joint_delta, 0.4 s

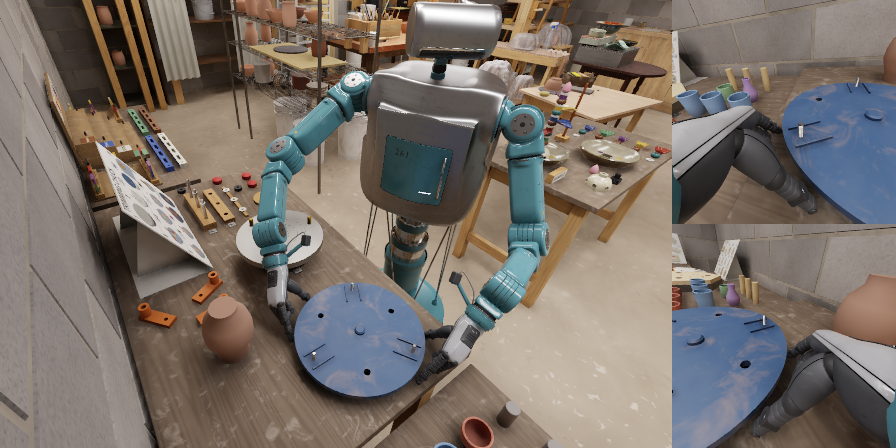R joints 65 25 -72 59 86 -31 19, 636 -85 13, -10 56 -82, 98 17 0, 72, tips 15 -12 123, 15 106 124, 6 43 75. L joints 26 24 -12 89 41 -55 30, 584 211 13, 10 -56 -83, -98 -18 0, 72, tips 15 12 123, 16 -106 124, 6 -44 74. Torso joints 289. Base. Camera 1059 223 706, -70 -37 -61, -48 87 3

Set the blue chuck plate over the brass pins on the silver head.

R504491488509473506539501t500500500i500500500m500500500 L506485491500479497514499t500500500i500500500m500500501
